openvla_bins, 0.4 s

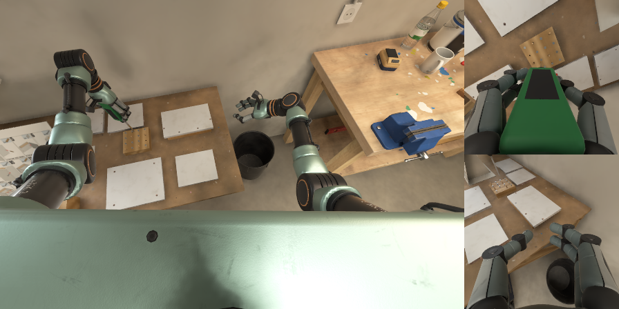R 27 -180 805, -77 -6 63, 39 -84 39, 26, tips 0 -22 146, 12 21 146, -12 21 147. L -449 -158 762, 0 44 90, -96 -25 12, 35, tips 0 26 145, 12 -27 146, -12 -26 146. Base. Camera 830, 0 -42 -91

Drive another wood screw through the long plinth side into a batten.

128 128 128 128 128 128 53 128 128 128 128 128 128 128 128 128 130 138 132 128 128 128 41 128 128 128 128 128 128 128 128 128 128 128 128
